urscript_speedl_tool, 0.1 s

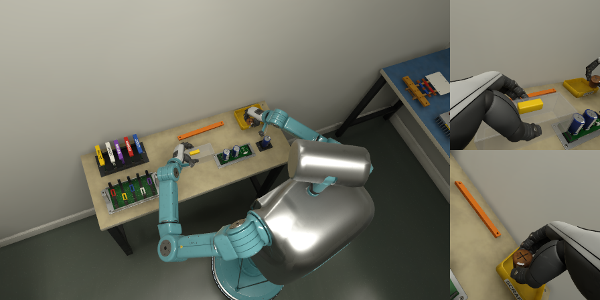R 283 1411 890, -5 99 11, -64 -12 76, 26, tips 16 26 124, 24 65 125, 6 68 125. L 14 1364 674, 65 71 28, 40 -1 -92, 50, tips 14 -15 124, 20 -80 125, 3 -80 125. Base. Camera 1536, 10 88 46, 99 -11 0

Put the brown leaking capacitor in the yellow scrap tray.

speedl(in_tool([-0.081, 0.059, 0.067, 0.05, -0.60, -0.36]), a=5) # right
rq_move(226) # right
set_thumb([0.000, 0.000, 0.000]) # right
set_index([0.000, 0.000, 0.000]) # right
set_middle([0.000, 0.000, 0.000]) # right
speedl(in_tool([0.000, 0.000, 0.000, 0.00, 0.00, 0.00]), a=5) # left
rq_move(163) # left
set_thumb([0.000, 0.000, 0.000]) # left
set_index([0.000, 0.000, 0.000]) # left
set_middle([0.000, 0.000, 0.000]) # left
set_base([0.000, 0.000, 0.00])
